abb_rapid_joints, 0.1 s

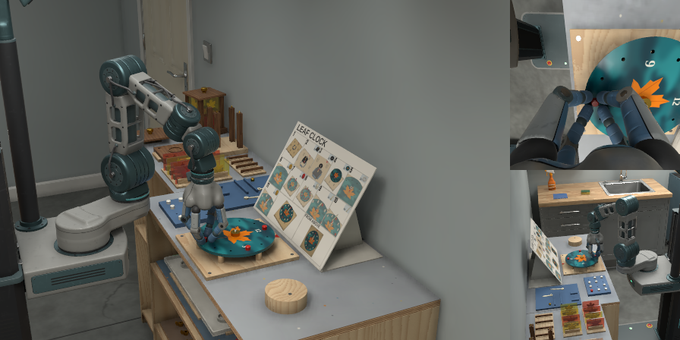R joints -26 83 -6 131 0 54 -13, 354 -148 50, 0 0 -100, 72 -69 0, 19, tips 0 -19 158, 17 0 157, 0 19 157, -18 0 158. Torso joints 583. Base. Camera -140 -1639 871, 37 85 -38, 92 -39 0
MoveAbsJ [-25.9,82.7,-5.7,131.5,-0.2,54.2,-12.9], vmax, fine, tool0;
g_MoveTo 19.3;
Set_thumb [0.0,-18.9,157.5];
Set_index [17.4,0.0,157.3];
Set_middle [0.0,19.5,157.3];
Set_ring [-17.9,0.0,157.7];
Set_torso [583.5];
Set_base [0.0,0.0,0.0];

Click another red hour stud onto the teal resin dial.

g_MoveTo 11.5;
Set_thumb [0.0,-13.9,157.5];
Set_index [12.6,0.0,157.4];
Set_middle [0.0,15.5,157.1];
Set_ring [-13.4,0.0,157.5];
Set_base [0.1,0.0,0.0];
